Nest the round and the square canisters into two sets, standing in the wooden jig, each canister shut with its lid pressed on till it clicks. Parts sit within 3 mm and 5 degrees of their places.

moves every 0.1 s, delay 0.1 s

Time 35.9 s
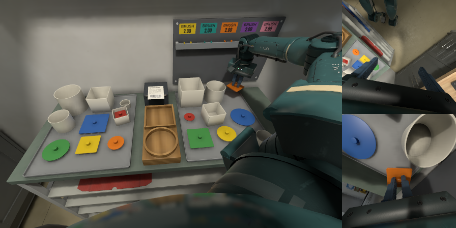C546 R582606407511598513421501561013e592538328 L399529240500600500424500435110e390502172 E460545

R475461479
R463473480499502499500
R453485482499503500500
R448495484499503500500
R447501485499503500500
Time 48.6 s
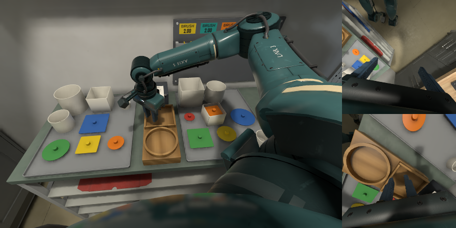C546 R477610351503600508418498557027e546532347 L399529240500600500424500435110e390502172 E460545

R449501486497489501500
R449502485498489501500
R450501486498489501500
R450501486498489500500
R449501486498490500500
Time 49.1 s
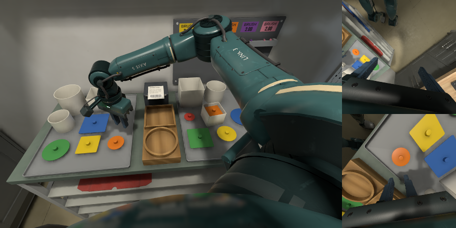C546 R449611343502600504408500539027e520534344 L399529240500600500424500435110e390502172 E460545

R449502486498491500500
R450502487499492501500
R452503487499492501500
R461509489499494500500
R471516492500496500500
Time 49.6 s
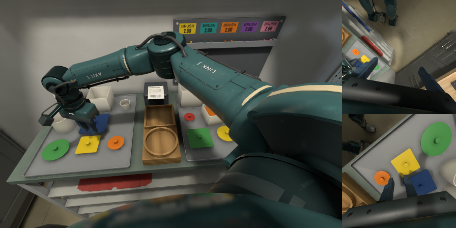C546 R424613336502600500403502525027e496541332 L399529240500600500424500435110e390502172 E460545

R485518497500497501500
R495515500500498501500
R499509501
hold
hold
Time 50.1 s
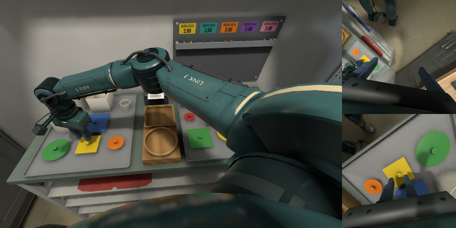C546 R420620335501600500402501521027e491545329 L399529240500600500424500435110e390502172 E460545

hold
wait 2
R500506500
R500512500
R500515500
R500514500
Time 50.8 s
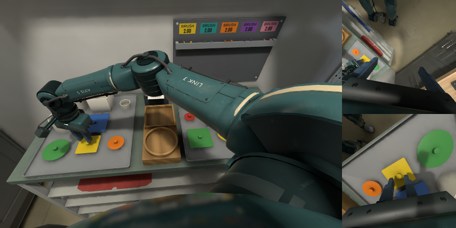C546 R420624335501600500402501522027e490548328 L399529240500600500424500435110e390502172 E460545

R500513500
R500510500
R500506500
R500503500
hold
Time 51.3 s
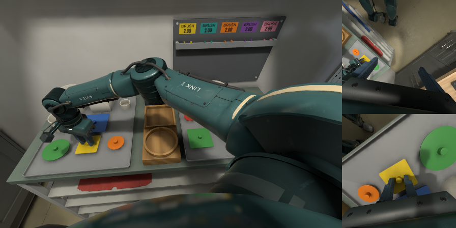C546 R420628335501600500402501521027e490550327 L399529240500600500424500435110e390502172 E460545

hold
R500500500500501500473
hold
R500500500500500500500
hold
hold
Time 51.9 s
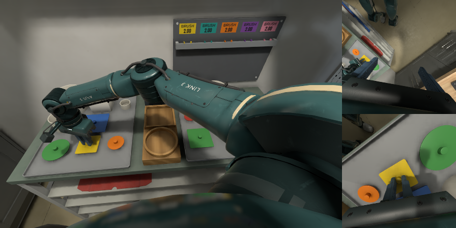C546 R420628335501600500402501522014e490550327 L399529240500600500424500435110e390502172 E460545

hold
R500499500
R500494500
R501487500
R505476502
R512469504e513475514
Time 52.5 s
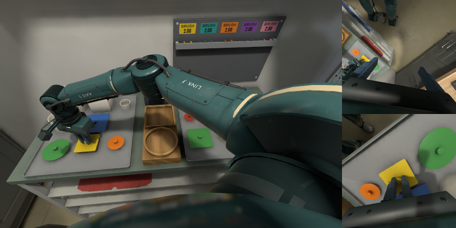C546 R420623335501600500402501522014e492547329 L399529240500600500424500435110e390502172 E460545

R524471509500499500500e526476521
R536479513e536481525 Le500500500
R545488516499499500500
R548494517499499499500
R550496517500499499500
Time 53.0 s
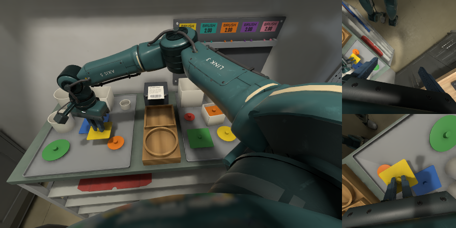C546 R440613342501600500402500520014e511537341 L399529240500600500424500435110e390502171 E460545

R550497517500498499500
R550497518
R550497518499498499500
R550497518
R549497517500498500500
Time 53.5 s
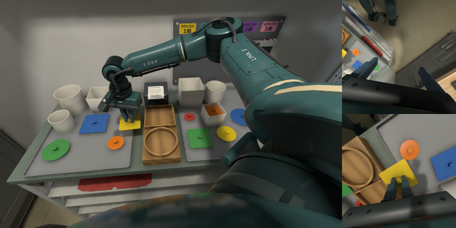C546 R467611352501600500402501517014e538535347 L399529240500600500424500435110e390502171 E460545

R549497517500498500500e546495498
R550497518
R549496517500499499500
R550497517500498499500
R549496518500498500500
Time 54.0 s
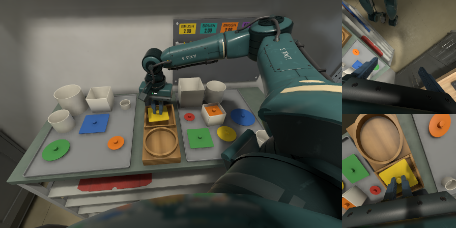C546 R494609361501600500401501514014e563534344 L399529240500600500424500435110e390502171 E460545

R549497518500498500500
R549497517
R549497517500499499500
R549496518500499499500
R549496518500499500500
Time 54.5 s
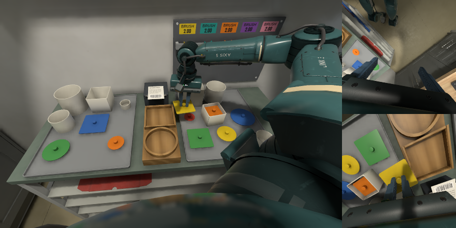C546 R521607370501600500401501511014e584537334 L399529240500600500424500435110e390502171 E460545

R545497516500499500500
R540497514
R529498510
R517499506
R508500503
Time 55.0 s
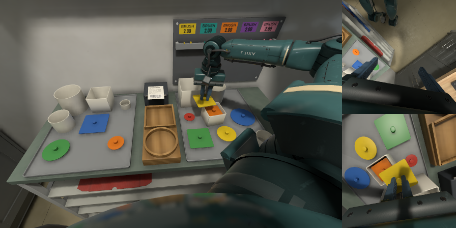C546 R539606376501600499401501510014e593539327 L399529240500600500424500435110e390502171 E460545

hold
hold
hold
R504501497
R510502493
R515503489
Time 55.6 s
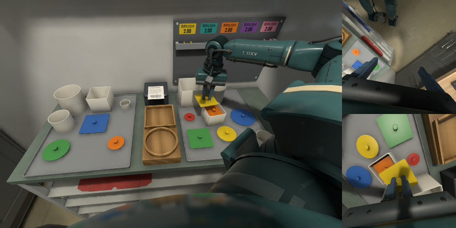C546 R541606376501600499401501510014e595539325 L399529240500600500424500435110e390502171 E460545

R516504488
R515506489
R512508491
R507509495
R503509498
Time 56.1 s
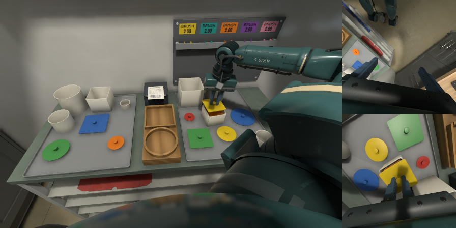C546 R548609370501600500401501510014e601541319 L399529240500600500424500435110e390502172 E460545

R501509500
R500509500
R500509500500499500500
R499509500
R500510500
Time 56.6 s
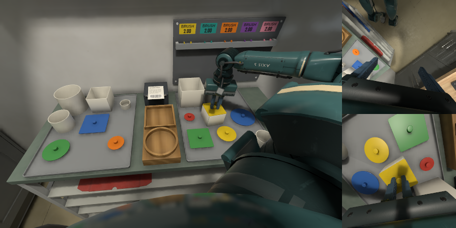C546 R549613371501600500400501510014e600541320 L399529241500600500424500435110e390502172 E460545

R500511500
R499511500
R499510500
R499506500
R499501500
R499493500
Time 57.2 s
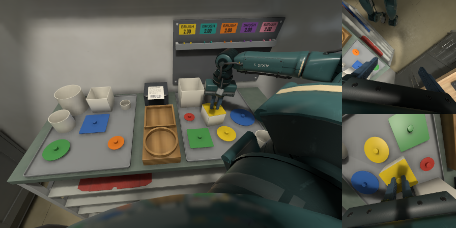C546 R549613371501600500400501510014e600541320 L399529241500600500424500435110e390502172 E460545

R499485500
R500479500
R500479500
R500486500
hold
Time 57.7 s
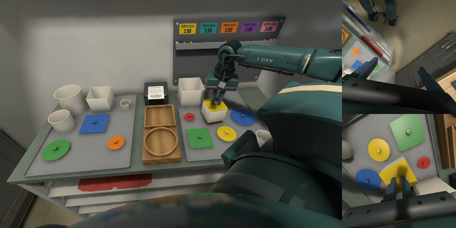C546 R549605370501600500400501509014e601541319 L399529240500600500424500435110e390502172 E460545

hold
hold
R500493500
R499484501500501500500
R494471502500502500500
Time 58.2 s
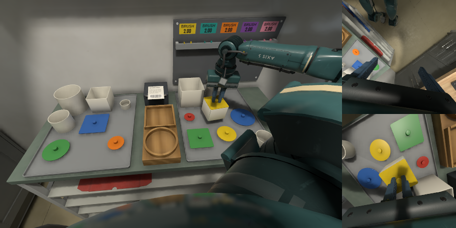C546 R549602370501600499401501510014e601541318 L399529240500600500424500435110e390502171 E460545

R488462503500502500500
R476460507500502500500
R465464511500503500500
R455476513500504499500
R449487515500504500500
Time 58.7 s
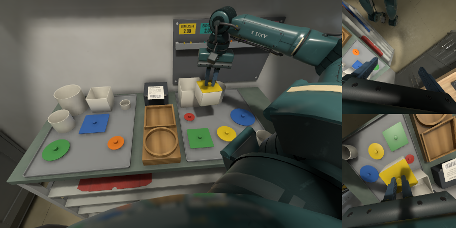C546 R534584375501600499401502515014e591537329 L399529240500600500424500435110e390502171 E460545

R447496516500503500500
R447498516501503500500e457487525
R447499516501503500500
R449499515501503501500
R454502513500503501500
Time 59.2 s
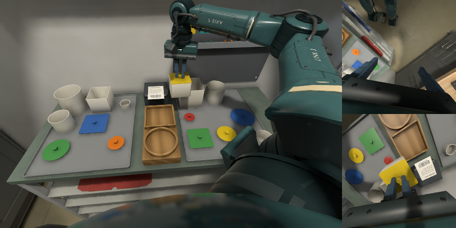C546 R505582383502600499402502521014e567531343 L399529240500600500424500435110e390502172 E460545

R464504511
R478507507501501500500
R491510503
R498507501
R500503500
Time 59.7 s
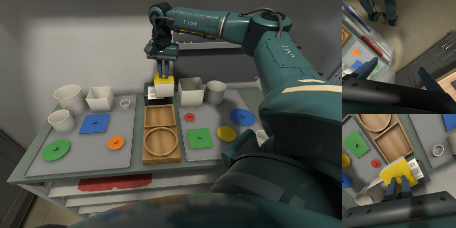C546 R494586387502600500403502523014e556532345 L399529240500600500424500435110e390502171 E460545

hold
hold
hold
hold
R500499500 B503503500
B508509500
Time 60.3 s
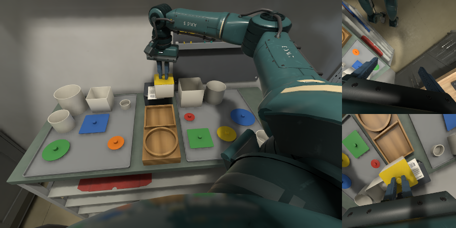C546 R494586387501600500403501523014e555532345 L399529240500600500424500435110e390502171 E460545

B514515500
B519521500
B524526500
B528530500
B530533501
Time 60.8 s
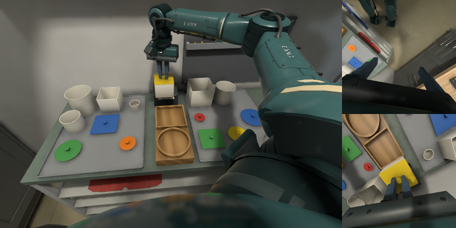C546 R494586387501600500403501523014e556532345 L399529240500600500424500435110e390502172 E460545

B532535501
B532535500
B532534500
B530532500
B527529501
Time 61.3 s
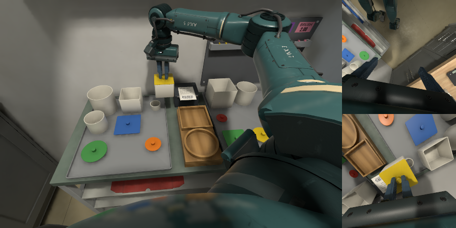C546 R494586387502600500403502523014e556532345 L399529240500600500424500435110e390502171 E460545

B523525500
B518520500
B512514500
B507507500
hold
